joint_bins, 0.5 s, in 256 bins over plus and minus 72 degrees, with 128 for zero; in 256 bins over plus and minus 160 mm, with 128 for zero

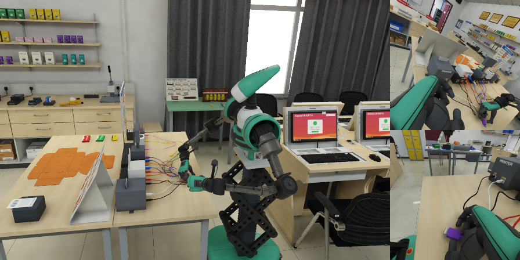R joints 36 46 -61 100 91 -51 -18, 353 -44 5, -44 28 -86, 54 84 0, 18, tips 17 24 106, 17 70 108, 6 43 74, -10 40 66, -22 39 60. L joints -16 48 26 109 116 -68 8, 392 286 217, -14 -90 -40, -99 14 1, 14, tips 17 -27 107, 17 -67 108, 7 -43 75, -10 -41 66, -22 -39 60. Torso joints 299. Base. Camera 599 1510 934, -15 -92 -35, -99 15 3

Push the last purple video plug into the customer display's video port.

127 127 128 127 128 128 127 46 128 128 128 128 128 128 128 128 128 128 128 128 128 128 128 128 128 128 128 128 128 128 37 128 128 128 128 128 128 128 128 128 128 128 128 128 128 128 128 128 128 128
